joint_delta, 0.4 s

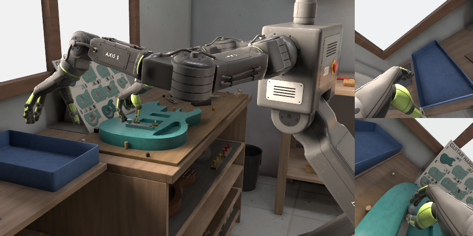R joints 82 -19 -92 54 49 -70 70, 535 215 85, 0 0 -100, 98 19 0, 28, tips 14 25 125, 24 68 126, 6 68 126, -10 41 62, -22 40 56. L joints 67 84 -58 86 71 -65 26, 482 579 184, -1 0 -100, -92 -39 0, 96, tips 15 12 123, 21 -106 124, 4 -106 125, -13 -107 122, -28 -104 102. Torso joints 368. Base. Camera -333 1240 496, 52 -80 -29, -84 -55 1

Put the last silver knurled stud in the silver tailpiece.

R502500502501501498499499t501501500i500500500m500500500r500500503l500500503 L500500501496502501496500 B500500500
